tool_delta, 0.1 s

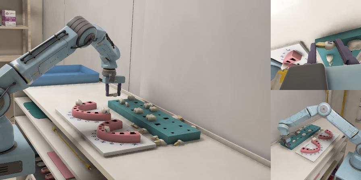R -106 411 1604, 1 100 -6, 91 1 41, 47. Base. Camera 471, 1 23 97, 100 -6 0

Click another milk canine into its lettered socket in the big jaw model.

R492508497500500517491
